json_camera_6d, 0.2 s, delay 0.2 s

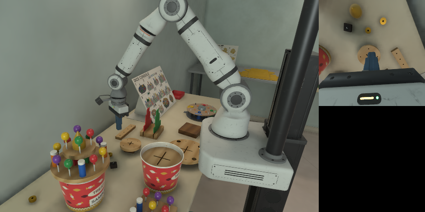R -189 98 1055, -5 92 39, -58 -34 74, 0. Base. Camera 642, 4 -92 -39
{"arm": {"position": [-0.189, 0.098, 1.055], "rotation": [-0.817, 0.186, -0.546, -0.575, -0.341, 0.744], "gripper": 0.000}, "base": [0.000, 0.000, 0.000]}

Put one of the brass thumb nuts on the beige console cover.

{"arm": {"position": [-0.195, 0.105, 1.052], "rotation": [-0.793, 0.204, -0.574, -0.607, -0.331, 0.722], "gripper": 0.038}, "base": [0.000, 0.000, 0.000]}
